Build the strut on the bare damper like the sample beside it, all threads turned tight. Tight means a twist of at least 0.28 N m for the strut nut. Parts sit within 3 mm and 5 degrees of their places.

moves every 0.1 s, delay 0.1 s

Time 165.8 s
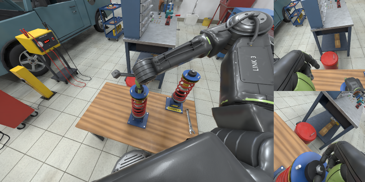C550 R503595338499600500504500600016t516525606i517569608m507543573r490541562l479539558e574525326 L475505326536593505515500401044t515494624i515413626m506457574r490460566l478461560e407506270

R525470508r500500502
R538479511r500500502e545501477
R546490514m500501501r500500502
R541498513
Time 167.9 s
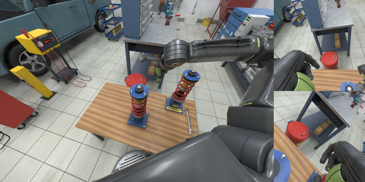C550 R527586347499600500504500600016t517525606i517569608m507544574r490540566l479539559e602530311 L475505326536593505515500401044t515494624i515413626m506457574r490460566l478461560e407506270

hold
hold
hold
hold
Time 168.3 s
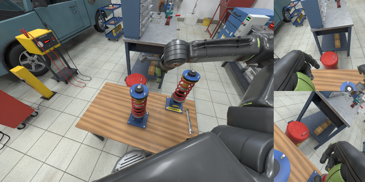C550 R527586347499600500504501600016t517525606i517569608m507544574r490540566l479539559e602530311 L475505326536593505515500401044t515494624i515413626m506457574r490460566l478461560e407506270

done
